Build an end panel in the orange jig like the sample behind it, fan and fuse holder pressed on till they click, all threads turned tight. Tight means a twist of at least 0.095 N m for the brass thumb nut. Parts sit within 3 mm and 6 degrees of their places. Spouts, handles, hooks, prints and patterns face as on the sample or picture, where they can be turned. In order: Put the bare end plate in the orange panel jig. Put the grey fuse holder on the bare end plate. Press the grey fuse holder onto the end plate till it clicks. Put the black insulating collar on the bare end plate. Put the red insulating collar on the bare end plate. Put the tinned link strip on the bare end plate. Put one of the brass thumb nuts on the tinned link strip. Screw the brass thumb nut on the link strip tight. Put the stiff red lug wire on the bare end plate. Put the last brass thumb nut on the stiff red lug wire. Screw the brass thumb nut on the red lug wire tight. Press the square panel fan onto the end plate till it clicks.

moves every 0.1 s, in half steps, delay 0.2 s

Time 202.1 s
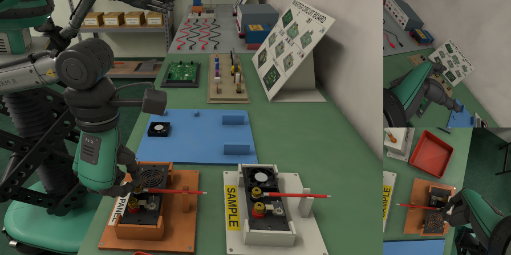C534 R470585335526584549461555426000t513537623i519547622m506543569r490541561l478540555e384543342 L468533487564521426427487433096t515512623i521394624m504394625r487393622l472396602e356575525

R503504499
R504492500
R506480502500496500500e503478486
R507480498500458500500e503456475
R508488496500412500500t501506499i500496499e505452474
R508496496500384500500t502510498i501490497m500501498r500501498l501500498e512458479
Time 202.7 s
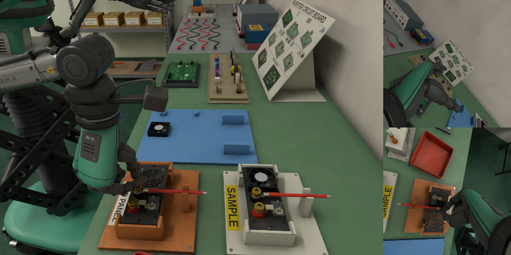C534 R471582335524584549464555425000t513540622i519552625m506543569r490541561l478540555e384538340 L468534486564521426427487433096t515512623i521394624m504394625r487393622l472396602e356575525

R509500499500376500500m500500497r500501497l501501498
R510500502498376499500t501492501i498506501m500500506r500499505l501499505
R509500503498376499500t500496501i497504501
R507498503500376500500t500496501r500499506
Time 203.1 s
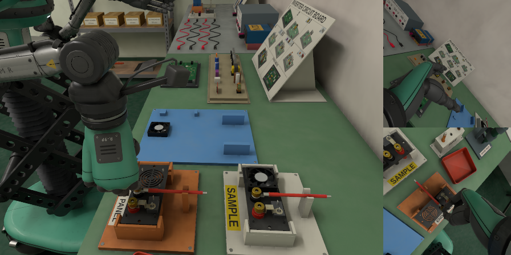C534 R471582335481583552528555421000t513543623i521550625m506544567r490542559l479541554e388531336 L468533486564521426427487433096t515512623i521394624m504394625r487393622l472396602e355574525

R507498505501374498500t500499501
R506500507501374498500t501500501i500499500
R504500508501376498500t501502501i500498500
R501498509500376500500t501503500i499498500
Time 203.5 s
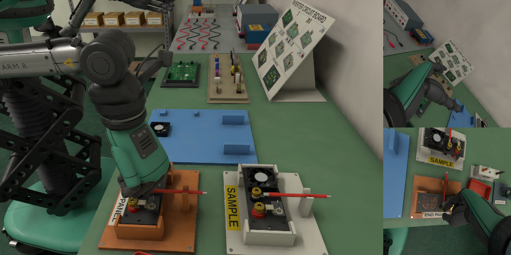C534 R471582334449584519579555471000t513538624i518555626m506544574r490540566l479539560e393527334 L468534486564521426427487433096t515512623i521394624m504394625r487393622l472396602e355574525

R498498510500376500500
R497500509500376500500t501504498i500495498r500500499l500500499e506486496
R495500507501376498500t501509497i501491496m500500497r500500497l500500497e500488496
R495500507500374500500t502511496i502489495e497490497
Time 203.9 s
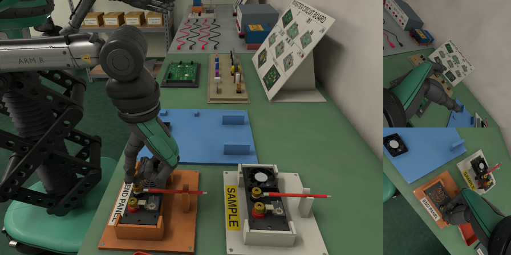C534 R472582334452584473573555542000t514540624i517553626m506544574r490540566l479539560e395524334 L468534486564521426427487433096t515512623i521394624m504394625r487393622l472396602e356574525

R493498506500374500500t501503499i501497499m500500497r500500497l501500497e494494498
R492500505500376500500m500500497r500500497l501501498e488494498
R491500501500376500500i500498499m500500497l500500498
R490502498500376500500i500497499m500500497r500501498l500501498
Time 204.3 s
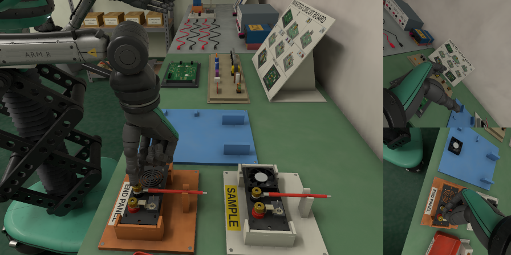C534 R472581335485584447523555580000t514541624i518551625m506544571r490540563l479539557e395522333 L468533486564521426427487433096t515512623i521394624m504394625r487393622l472396602e356574525

R490504498500376500500
R493506497499376502500
R493506495499380502500e482490497
R494514498499418502500m500500501e485496499
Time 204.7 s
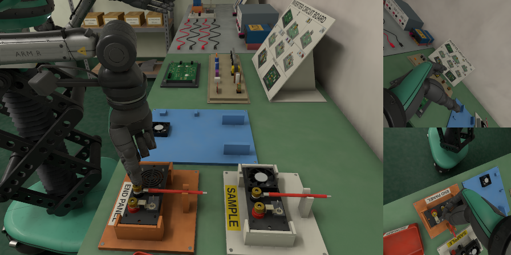C534 R472582335535584458447555565000t515541624i517552625m506544567r490541560l479540554e389523333 L468534486564521426427487433096t515512623i521394624m504394625r487393622l472396602e356574525

R496522500500470500500e493506502
R502518505500538500500t500503499
R509514505502590501500i500501501
R514512503502618501500t501505498i500503501l500500501
